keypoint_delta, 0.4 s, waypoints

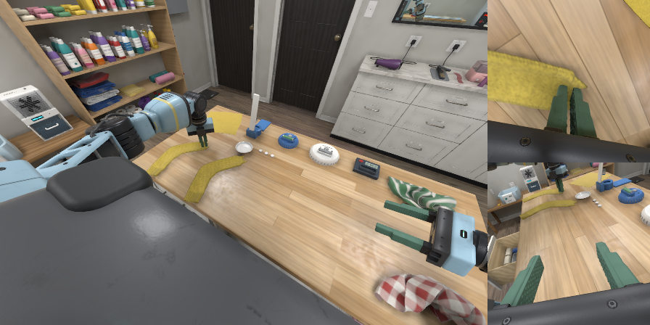R 330 375 179, -70 34 63, 68 2 74, 68. L -186 527 613, 0 100 0, 97 -1 24, 6. Base. Head 32 47. Camera 1392, 0 73 68, 100 0 0

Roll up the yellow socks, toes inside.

R500500500 L499501503495500499505500502 B500500500 E500500
